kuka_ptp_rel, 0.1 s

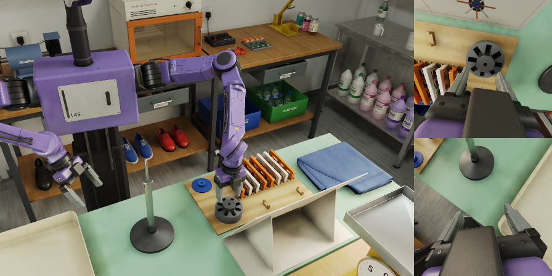R joints 125 46 45 140 50 41 -136, 391 -61 130, 35 44 -83, 78 -63 -1, 94. L joints 127 59 31 95 -51 -76 49, 504 397 87, -1 0 -100, 10 -100 0, 62. Torso joints 824. Base. Camera 1311 -13 1006, -74 29 -60, 34 94 3

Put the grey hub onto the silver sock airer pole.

R: PTP_REL {A1 -0.01, A2 0.05, A3 -0.07, A4 -0.08, A5 0.11, A6 -0.11, A7 -0.13}
L: PTP_REL {A1 -0.76, A2 -0.78, A3 0.46, A4 -1.17, A5 0.61, A6 0.04, A7 -0.51}
